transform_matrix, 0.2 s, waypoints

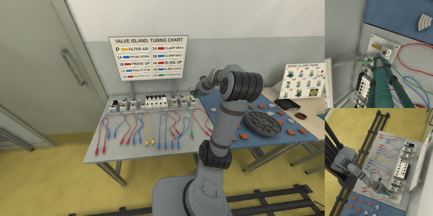R 667 -150 121, 58 1 -82, -40 -87 -28, 14. Base. Head -5 44. Camera 22 162 631, 72 -6 -69, -9 -100 0
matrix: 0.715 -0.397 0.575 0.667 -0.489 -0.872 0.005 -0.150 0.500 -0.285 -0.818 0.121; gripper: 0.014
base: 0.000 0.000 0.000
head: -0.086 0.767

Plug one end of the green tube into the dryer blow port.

matrix: 0.711 -0.394 0.582 0.672 -0.488 -0.873 0.005 -0.152 0.506 -0.288 -0.813 0.104; gripper: 0.000
